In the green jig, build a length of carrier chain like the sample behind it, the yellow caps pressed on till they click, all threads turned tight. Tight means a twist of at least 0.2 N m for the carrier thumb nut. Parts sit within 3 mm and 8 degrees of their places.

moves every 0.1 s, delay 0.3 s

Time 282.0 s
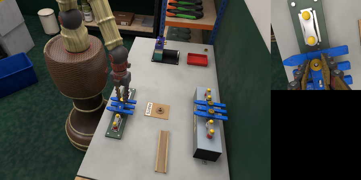C546 R486683417500600500589500454023e446530466

R499499501500554499500
R500499501500554499500
R500499501500553500500
R499499501500547500500
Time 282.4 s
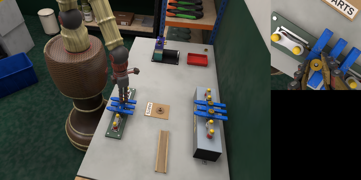C546 R486683417500600500529500404023e446530466

R499499501500537500500
R499499501500524500500
R499499501500511500500
hold
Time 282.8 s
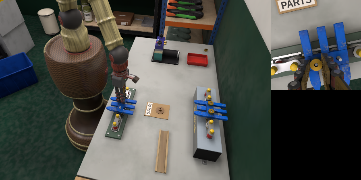C546 R486683417500600500456500410023e446530466

hold
R499499501500500500511
hold
hold
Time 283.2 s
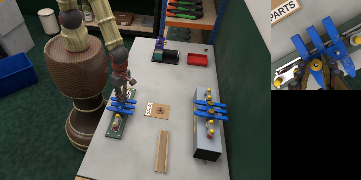C546 R486683417500600500437500422023e446530466

hold
hold
hold
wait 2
R500498501500498500500
